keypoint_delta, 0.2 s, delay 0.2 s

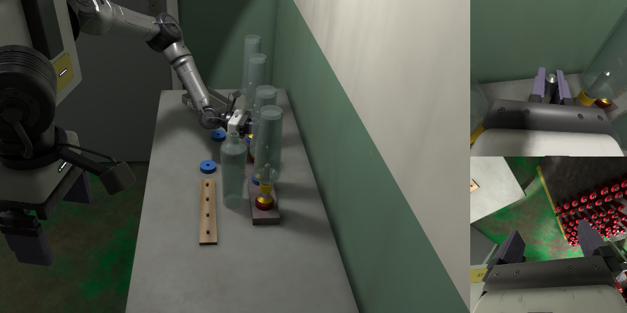R -208 375 381, 0 100 0, -15 0 -99, 94. L 99 754 1206, 96 0 -29, -29 0 -96, 15. Base. Camera 915, 1 59 81, 100 -2 0

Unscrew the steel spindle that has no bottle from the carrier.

R500500500 L498500490512500538499500509 B500500500
